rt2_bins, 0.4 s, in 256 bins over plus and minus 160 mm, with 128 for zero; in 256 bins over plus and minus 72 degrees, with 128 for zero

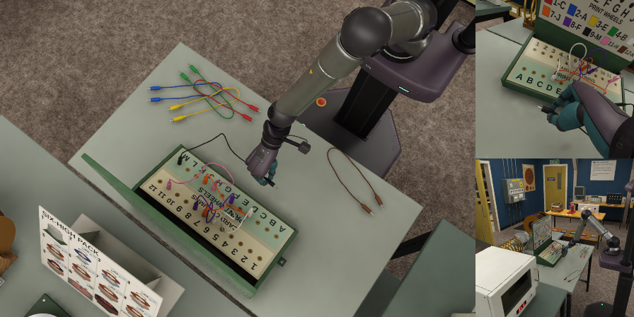R 566 -84 908, 3 26 -97, 99 -13 0, 1, tips 15 35 124, 16 57 126, 7 45 62, -10 43 56, -22 42 51. Base. Camera 910 75 2192, -25 -20 -95, -61 80 -1

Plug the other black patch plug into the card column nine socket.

0 131 122 85 128 128 124 254 129 133 126 129 123 126 128 128 128 128 128 128 128 128 128 128 128 128
